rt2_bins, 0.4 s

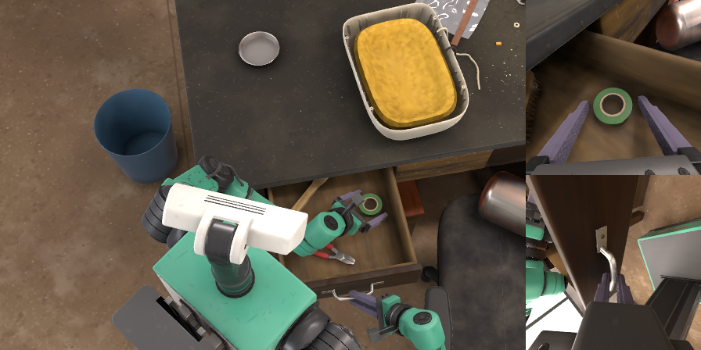R 282 -110 686, -6 77 -64, -48 -58 -66, 10. L 504 23 653, 76 -5 -64, -7 -100 0, 80. Camera -123 -333 2354, 27 33 -90, 68 -73 -6

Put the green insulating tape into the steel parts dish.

0 128 128 128 128 128 128 255 128 128 128 128 127 128 132
